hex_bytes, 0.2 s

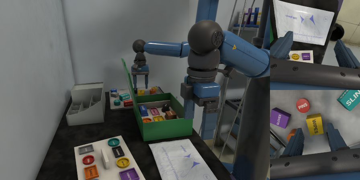R 16 366 1029, 0 100 -1, -99 0 12, 53. L 153 272 446, -1 100 -1, 15 -1 -99, 94. Base. Camera 432, -2 35 94, 100 5 0

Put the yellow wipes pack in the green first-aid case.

8008058058008008006F4800800800800800800000800800800
